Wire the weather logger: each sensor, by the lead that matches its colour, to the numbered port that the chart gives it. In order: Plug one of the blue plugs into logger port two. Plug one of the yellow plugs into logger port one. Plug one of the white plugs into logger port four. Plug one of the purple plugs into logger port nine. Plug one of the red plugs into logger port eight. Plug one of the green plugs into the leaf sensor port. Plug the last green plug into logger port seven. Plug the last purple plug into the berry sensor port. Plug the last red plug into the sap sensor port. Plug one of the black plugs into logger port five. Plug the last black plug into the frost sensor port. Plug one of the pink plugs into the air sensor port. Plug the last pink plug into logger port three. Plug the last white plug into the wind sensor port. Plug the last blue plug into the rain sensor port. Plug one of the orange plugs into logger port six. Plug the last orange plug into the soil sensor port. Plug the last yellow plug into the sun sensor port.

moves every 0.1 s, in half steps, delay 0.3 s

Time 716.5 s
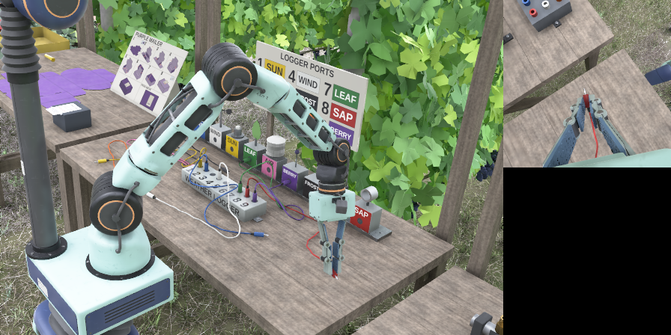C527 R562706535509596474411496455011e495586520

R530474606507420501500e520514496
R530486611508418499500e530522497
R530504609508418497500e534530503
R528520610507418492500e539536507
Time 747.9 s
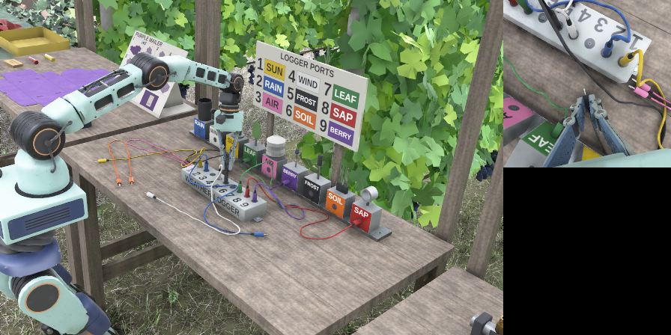C527 R490722692499597477400500505011e434629646

R531386455502434504500
R541390443499428504500
R552402431496424505500e504442435
R561418423495424503500
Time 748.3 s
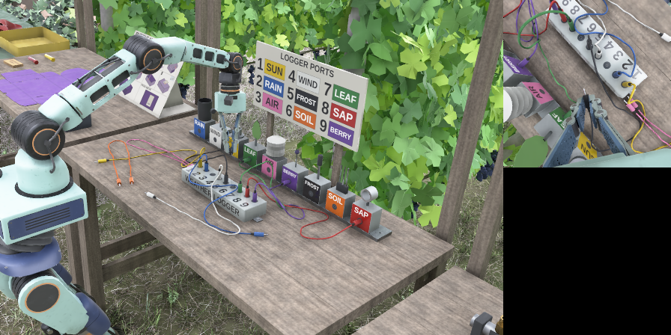C527 R493701687506598479405499470011e431615640

R574442416493424502500
R582462412492422501500
R586490413490424499500
R592516413489424498500
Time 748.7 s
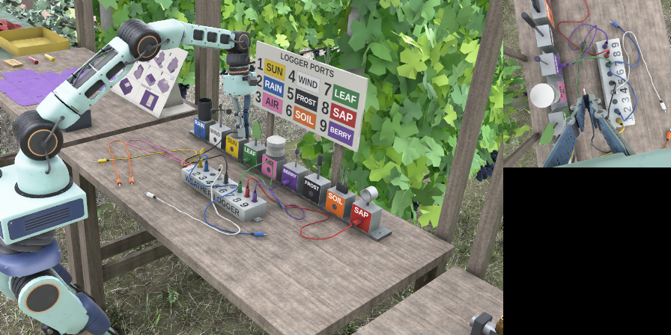C527 R506681671514597483436496423011e431601626

R589544419487424497500
R583566429486424495500e539524449
R575586441484424494500
R565600453484428494500
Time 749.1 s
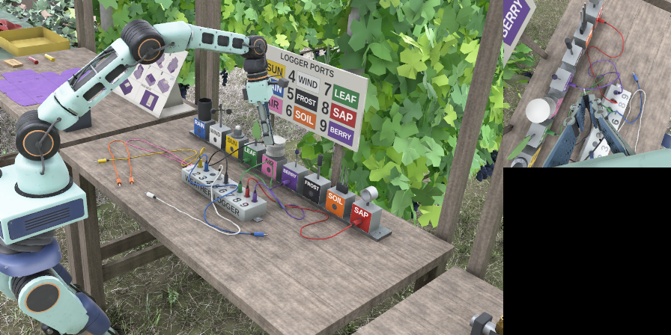C527 R525681652524596486488489401011e436599613

R553604469484434494500
R543598484485444493500
R531582495488460495500
R521562500493474496500
